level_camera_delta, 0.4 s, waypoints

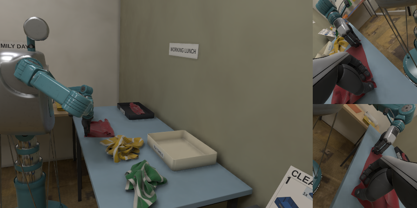R -387 536 1357, 0 100 0, -18 0 98, 24, tips 15 24 125, 21 64 125, 4 62 125. L -437 536 1557, 0 100 1, -41 -1 91, 17, tips 15 -30 125, 21 -62 125, 4 -61 125. Base. Camera 551, 1 24 97, 100 -5 0

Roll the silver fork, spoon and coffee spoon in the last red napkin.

R498504507500500500485t501509500i500493500m500492500 L501504495500500500485t501491500i500508500m500508500 B500500500
